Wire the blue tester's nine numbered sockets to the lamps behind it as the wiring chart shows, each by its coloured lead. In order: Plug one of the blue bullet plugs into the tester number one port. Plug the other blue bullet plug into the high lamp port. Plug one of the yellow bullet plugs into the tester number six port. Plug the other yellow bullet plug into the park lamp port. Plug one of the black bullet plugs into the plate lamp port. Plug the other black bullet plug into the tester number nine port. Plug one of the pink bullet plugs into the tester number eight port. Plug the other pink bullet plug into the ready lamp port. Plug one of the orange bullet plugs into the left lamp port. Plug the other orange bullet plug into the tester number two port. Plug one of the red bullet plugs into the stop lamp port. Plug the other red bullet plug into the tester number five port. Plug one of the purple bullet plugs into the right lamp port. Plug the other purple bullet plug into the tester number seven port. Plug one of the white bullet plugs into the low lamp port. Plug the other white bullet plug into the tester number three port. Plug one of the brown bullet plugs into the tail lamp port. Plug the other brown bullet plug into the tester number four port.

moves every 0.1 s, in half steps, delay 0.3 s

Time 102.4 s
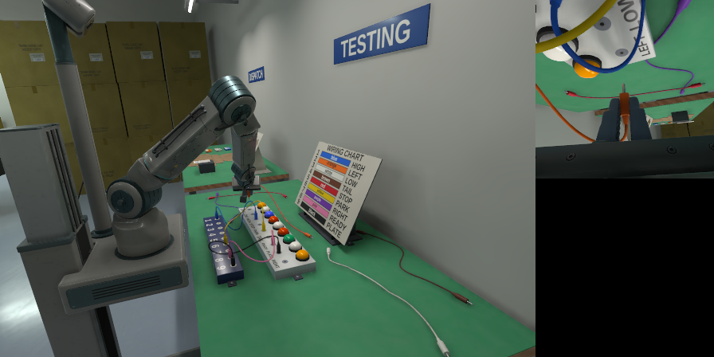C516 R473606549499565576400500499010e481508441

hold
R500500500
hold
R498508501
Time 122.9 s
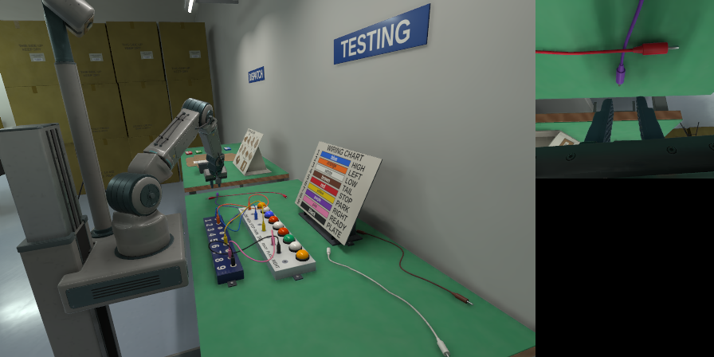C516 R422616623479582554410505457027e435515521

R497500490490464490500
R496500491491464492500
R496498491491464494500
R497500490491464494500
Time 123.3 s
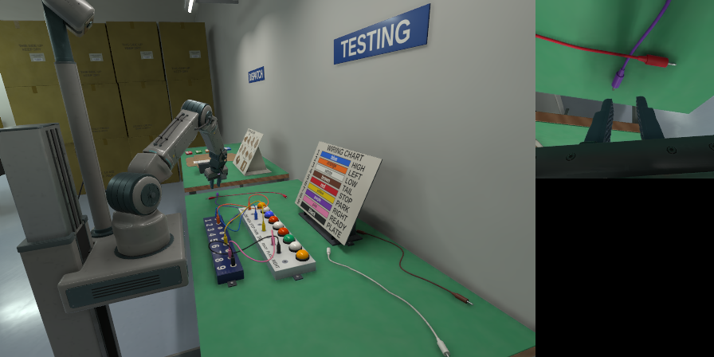C516 R422616621474587543422507438027e435517522

R499500488492464496500
R497498490493464498500
R499500488493464498500
R497500490494462499500
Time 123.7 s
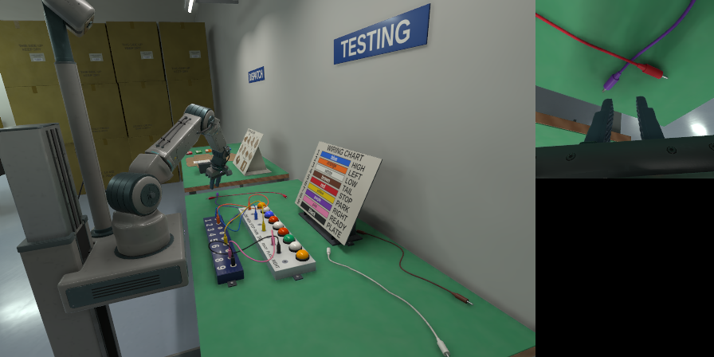C516 R421616619468590529442506419027e437521524

R496500491494462499500
R497498490494464502500
R495498489495462504500
R497500490496462505500
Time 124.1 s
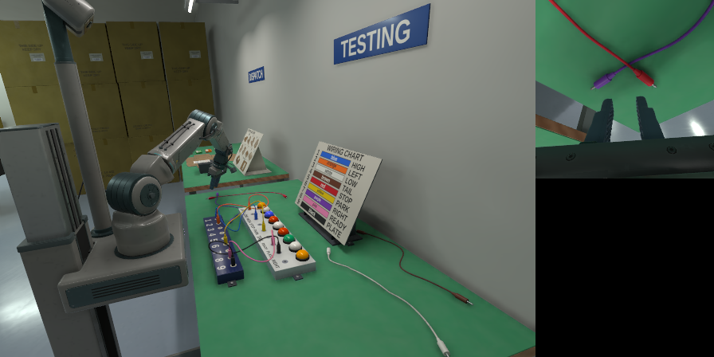C516 R420616616462592514470502405027e438528526

R496500491496464505500
R497500490498464507500
R497500490497464510500
R497500490497466510500
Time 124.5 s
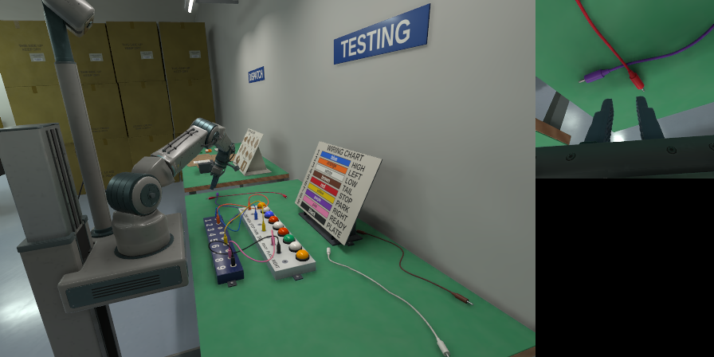C516 R419616614457590500497499400027e438536529

R496500491499470508500
R496498491500478507500
R497498490499484506500
hold
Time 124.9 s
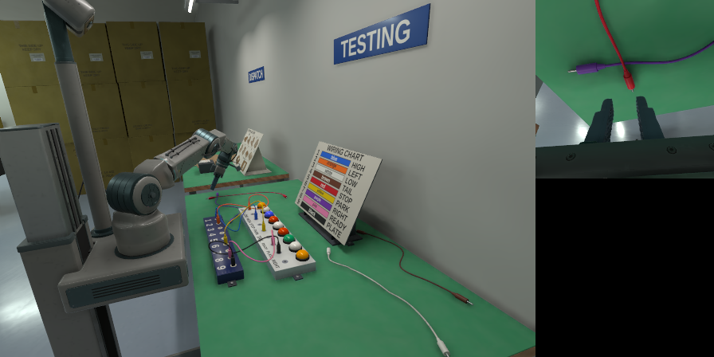C516 R419615612453588490519498402027e436546533

hold
R500500500500500500500
hold
hold
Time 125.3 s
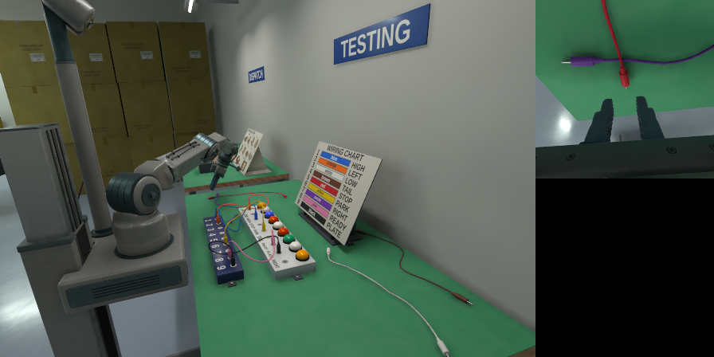C516 R419615611451586486526499403027e435549533

R498516497500496500500
R494532495503494500500
R492542496503492500500
R496538495503492500500
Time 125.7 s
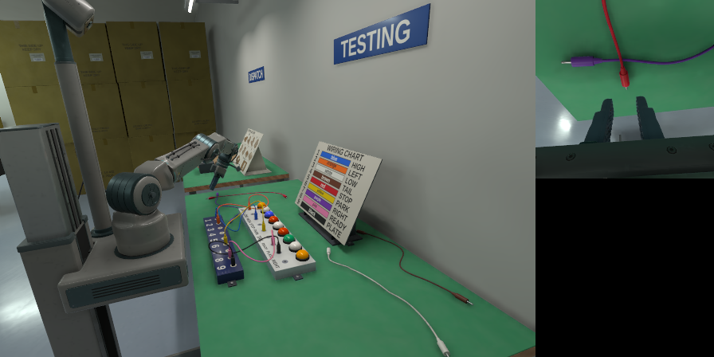C516 R419616611452586485527499404027e435550534

R498536497
R499530498
R499520498
R500514500
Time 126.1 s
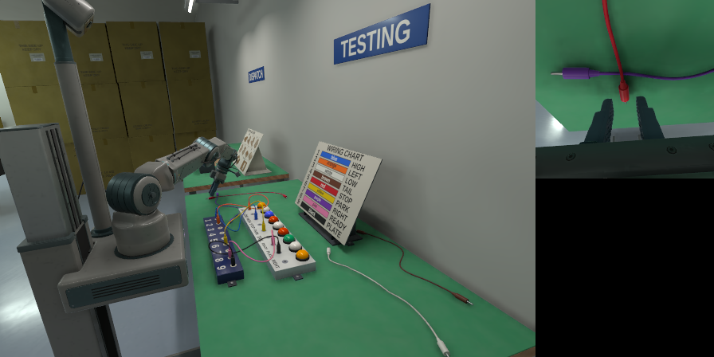C516 R417625610452586484532500405027e435554534

R500508500
hold
R500502500500500500473
hold
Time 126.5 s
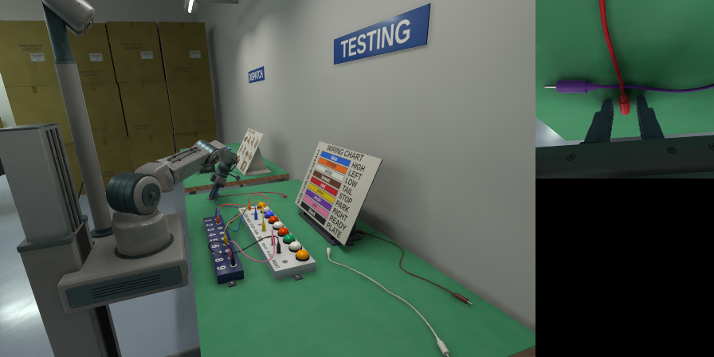C516 R417628610452586484532500405027e435556534

hold
hold
hold
hold
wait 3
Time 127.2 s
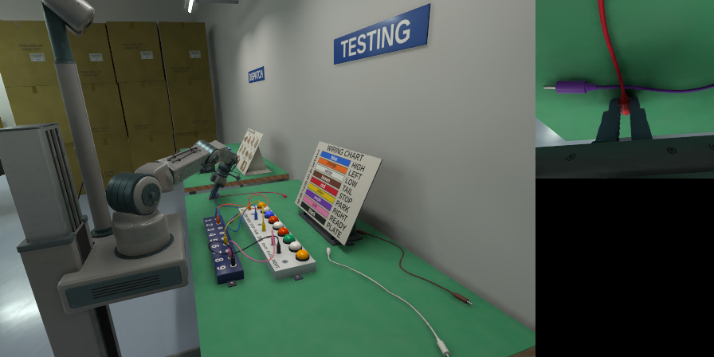C516 R417628610452586484532500405010e435556534

hold
R499482498
R498458497499500498500
R498426497497502490500
R495408494494504482500
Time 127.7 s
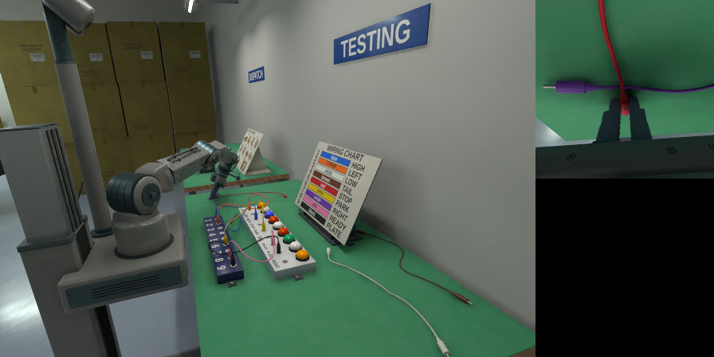C516 R417628610452586484532500405010e435555534

R496394491493506478500
R495390489493506478500
R495388489495506476500
R492390486495506476500
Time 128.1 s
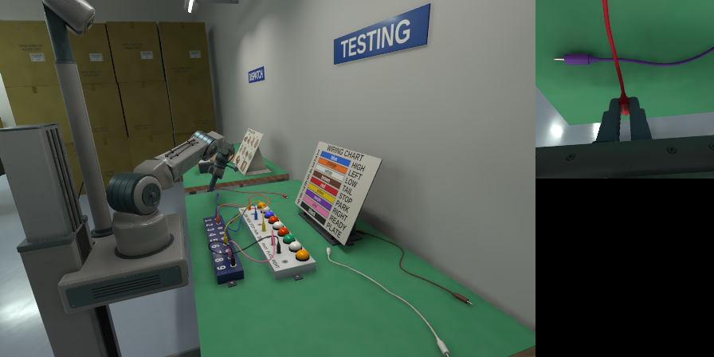C516 R416612609460590483529495405010e432540532

R491390484494508475500
R490390483494508475500
R490390480495506476500
R494394472495506476500
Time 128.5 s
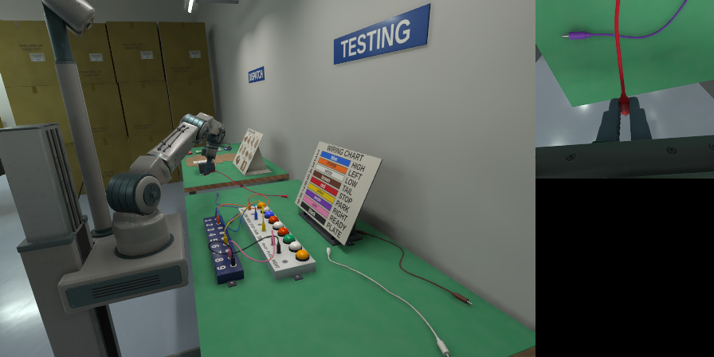C516 R415588606475595481523487404010e425525529

R507404455497508475500
R524420438495508474500
R548450420495508474500
R564484411495508474500e502408419
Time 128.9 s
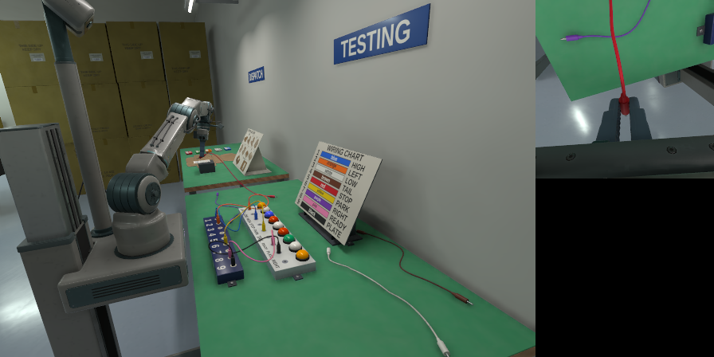C516 R414566601492597479515480403010e418513524

R574510408497506472500e501420420
R572522410497506472500e498436427
R572528412497508472500
R572530412499508471500
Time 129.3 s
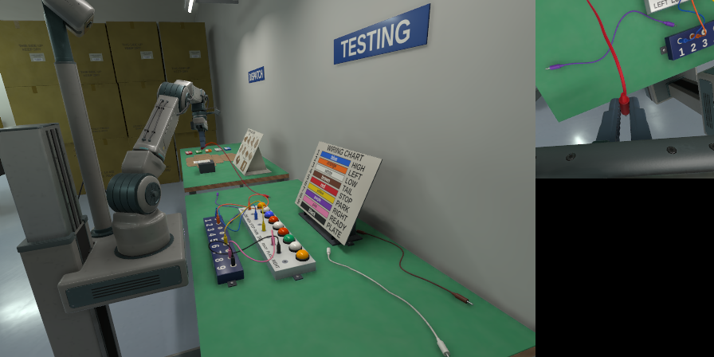C516 R425558584510597476504476403010e418494508

R572530412499506471500
R572528412499506471500
R572530412500508473500
R570530413501508472500
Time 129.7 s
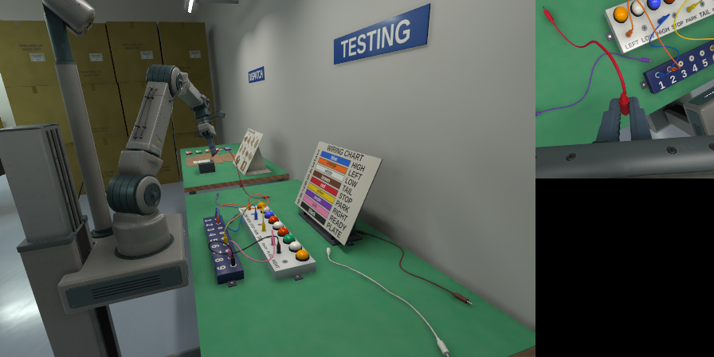C516 R442565563530592474493475403010e417483495

R570530413501506472500
R569530415501506472500
R569532415501506472500
R568532413501506472500
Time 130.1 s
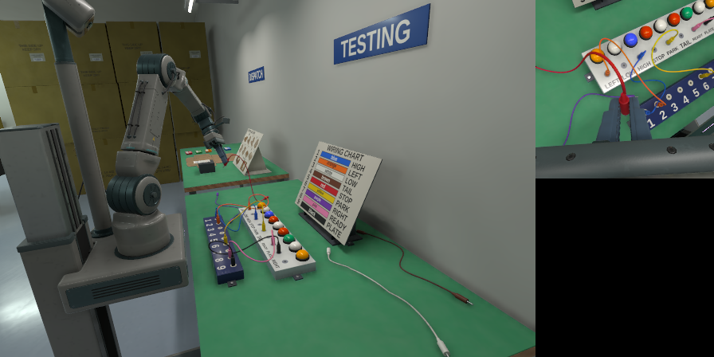C516 R457571544547584473483478404010e416478486

R567536416501506472500
R566542417503504470500
R559554425503504470500
R550568433503504473500
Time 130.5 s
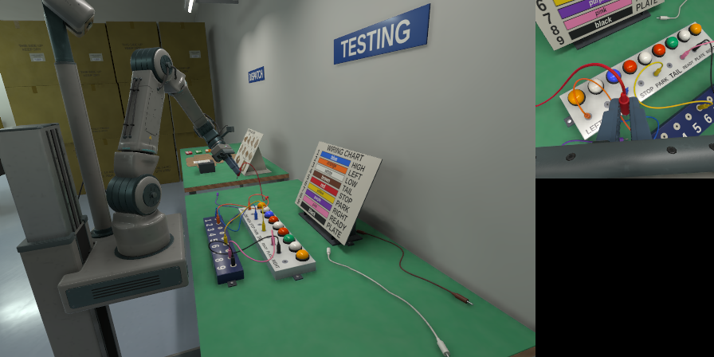C516 R470577528561574471475483405010e416476481

R538580450504504475500e514540574
R526586464504502475500
R512578479503502480500
R507568490504502485500
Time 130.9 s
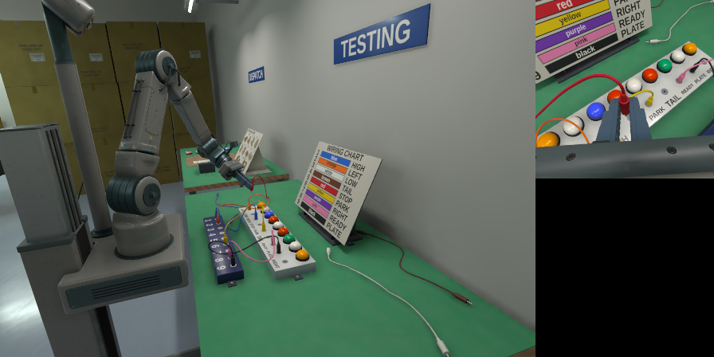C516 R483590513574561471470491405010e420481491

R504552495503502490500
R499538498501500494500
R497520500
hold
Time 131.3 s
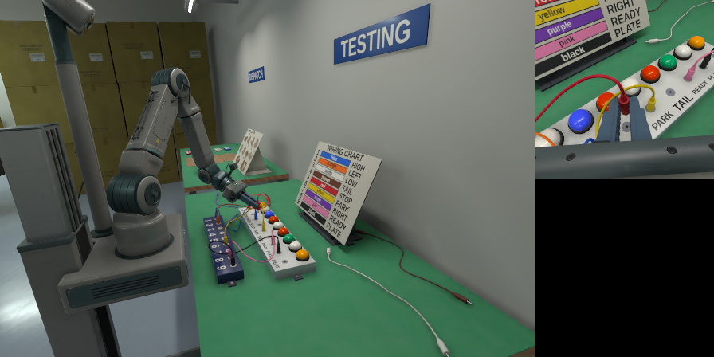C516 R485606508581551471467498406010e422493507

hold
hold
hold
hold
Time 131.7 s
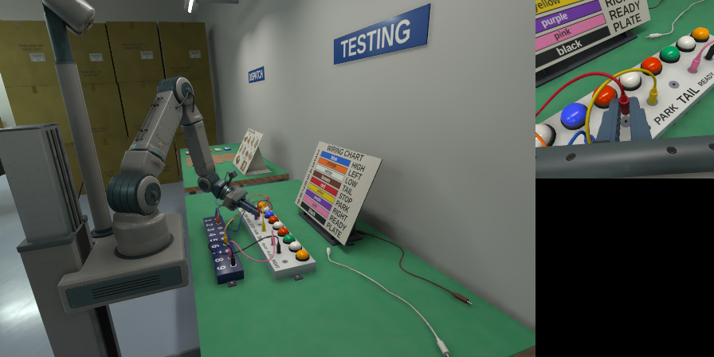C516 R485610508582550471467498405010e422496509

hold
hold
R503510500503500500500
R504518499
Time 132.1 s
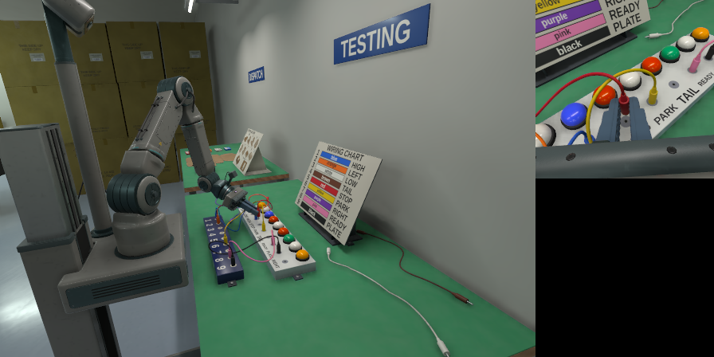C516 R485610508582550471467498405010e422496509

R504520499503500500500
R502518499
R500518500
R500520500
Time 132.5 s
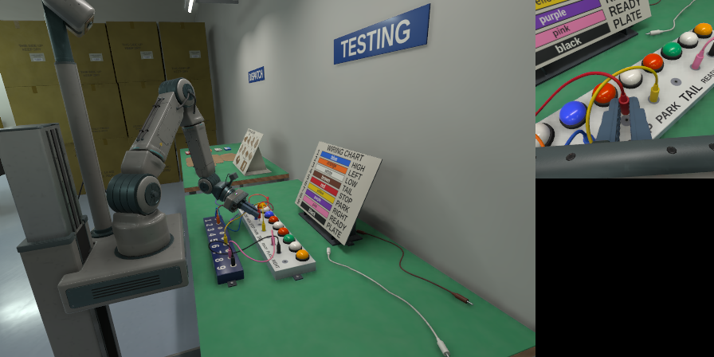C516 R486613508581551472467500405010e423498511

R500526500
R500528500501500502500
R502530499
R500530500502500506500
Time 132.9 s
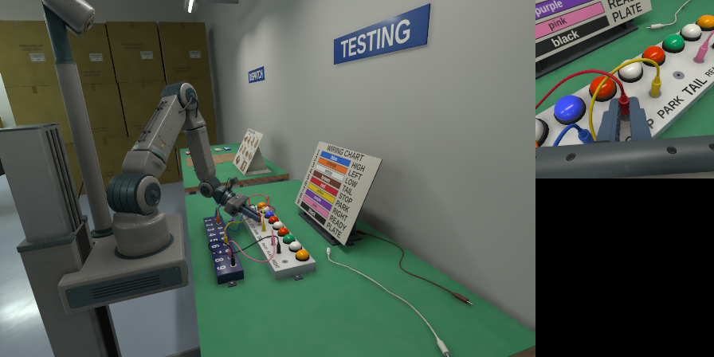C516 R486617508582550472467500405010e424501514

R502532499502500509500
R502530499
R500526500
hold
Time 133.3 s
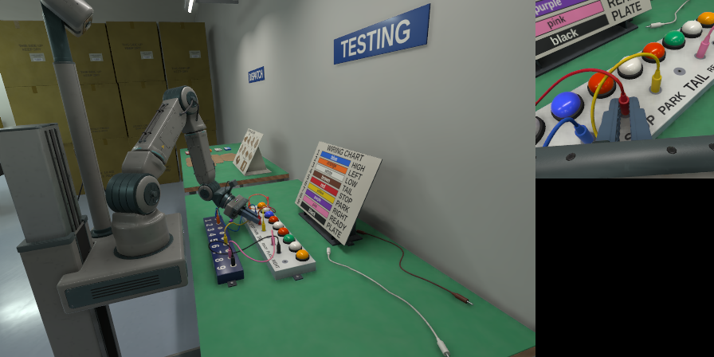C516 R485619508582549472467501406010e425504516

hold
R502530499
R502532499
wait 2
R502520499
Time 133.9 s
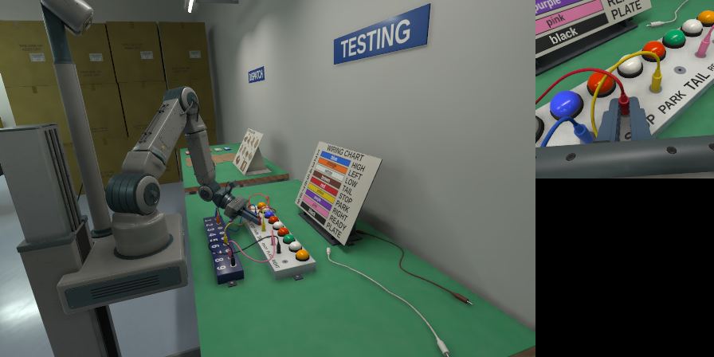C516 R485619508583549472467501406010e425504516

R502510499500500507500
R502502499
R502496499500500503500
R502494499
hold
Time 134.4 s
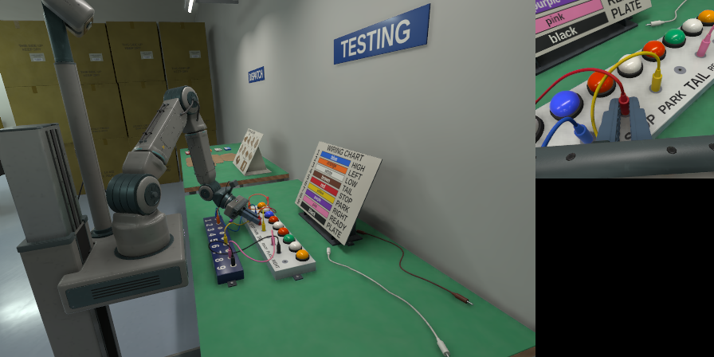C516 R486619508582550472467500406010e425503515

hold
R500494500500500497517
hold
R500494500
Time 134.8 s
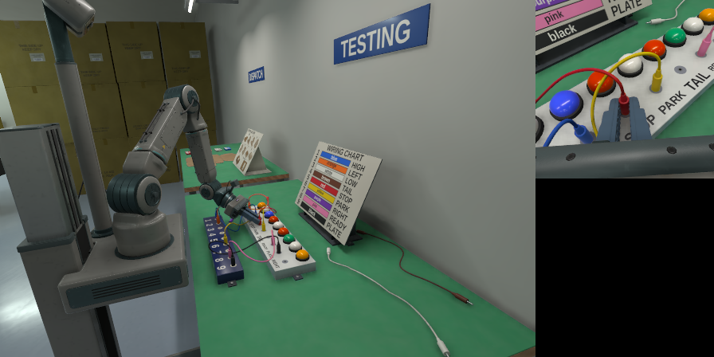C516 R486619508581552472467500406010e425502515

hold
R490494503
R473482510
R455460516501500502500
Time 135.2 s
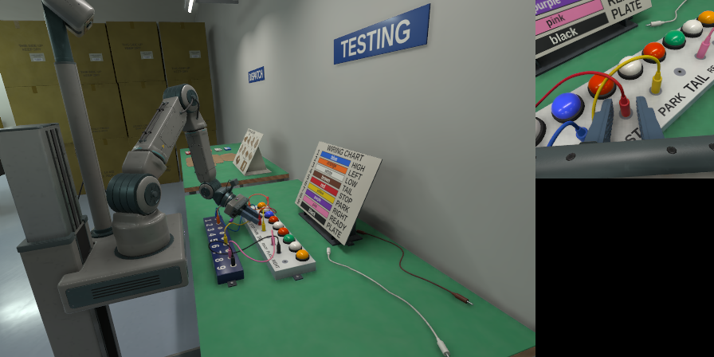C516 R486618508581551472467500406027e425502515

R441438521507500502500
R443428520516504505500
R454432519527506510500
R472442523532508514500
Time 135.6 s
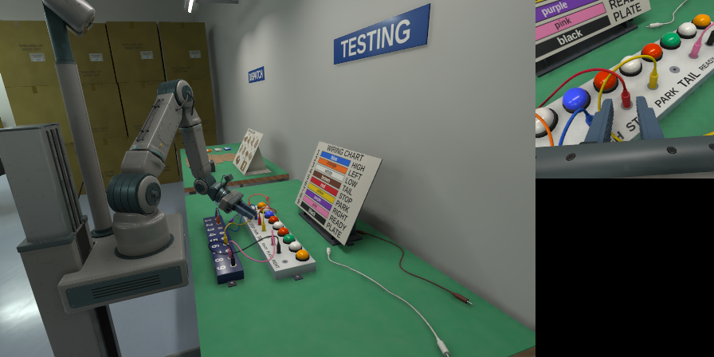C516 R477610511581552473467502406027e419494509

R485450533535508514500
R497460550536508516500
R505470558536510516500
R513478562533512515500
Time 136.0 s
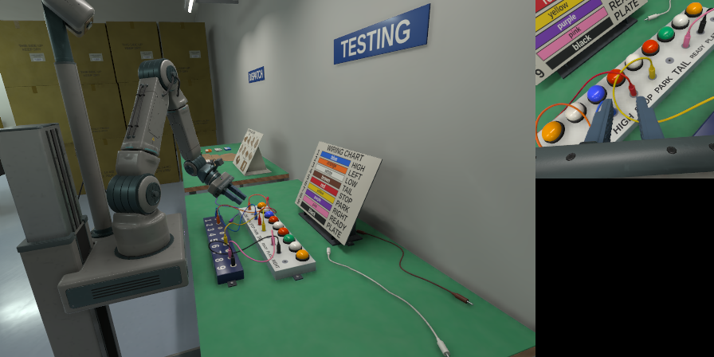C516 R470597517575564482462520410027e415480491

R517486564532510516500
R520492565533510518500
R522496563533512518500
R525498564533512518500
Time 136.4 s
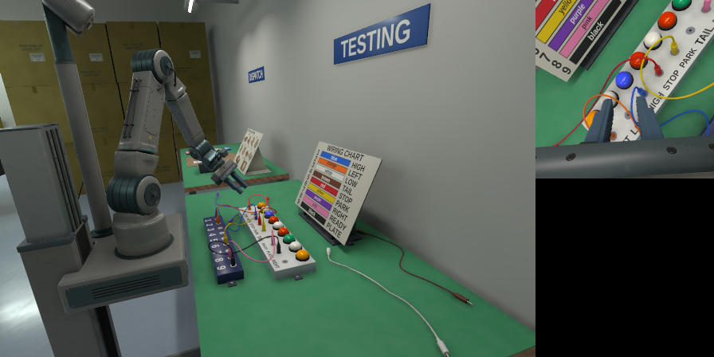C516 R473591532565576496450538422027e416477484

R525500564531512519500
R525500561531512519500
R526500563533512521500
R525500564531512522500
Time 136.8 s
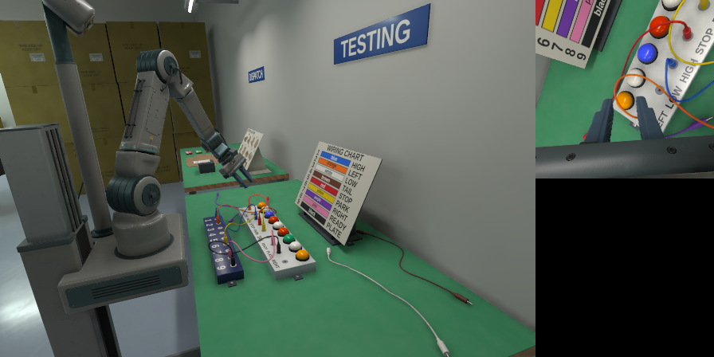C516 R477591544555583508439546435027e421478484

R523502562528514521500
R523502562528514521500
R523506562528514524500
R523510562528514524500
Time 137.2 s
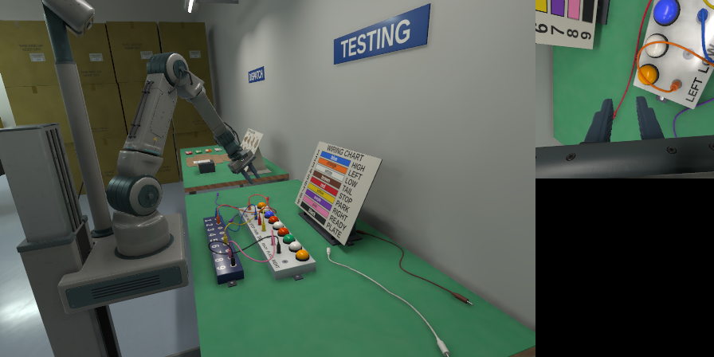C516 R483591559542588523425548455027e428481486

R522516561528514524500
R519520560526514525500
R518524559526512528500
R517532557526512528500
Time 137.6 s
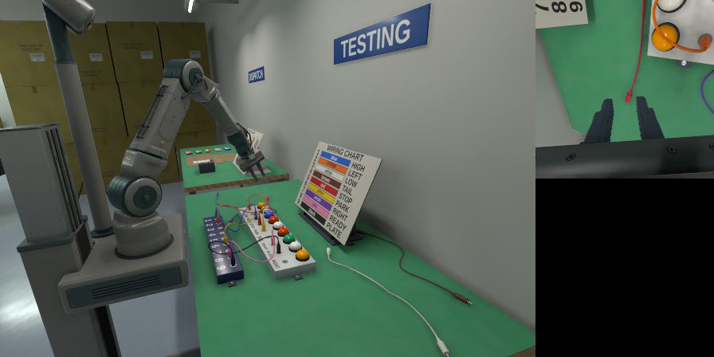C516 R487593571531588535414542471027e440486488

R515538554525514527500
R510542550523514528500
R509546546524512529500
R510550540521512529500
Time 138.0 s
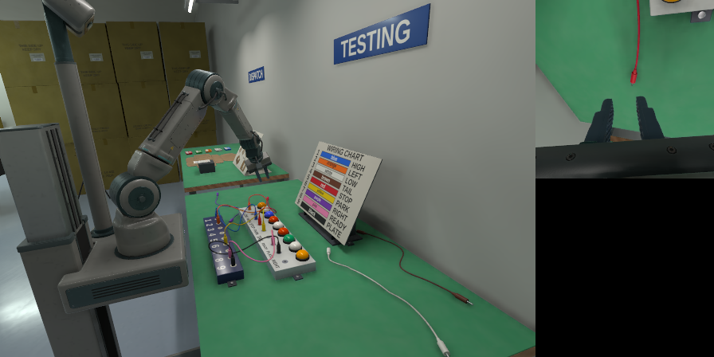C516 R491601585516585550404525488027e456497489

R506548535519510526500
R501544532515508521500
R501538524511506515500
R500528517506504508500
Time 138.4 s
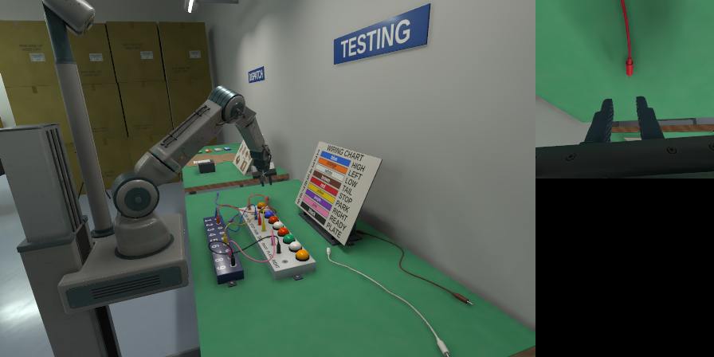C516 R492609593505579561400508498027e471511488

hold
R500502500
hold
hold
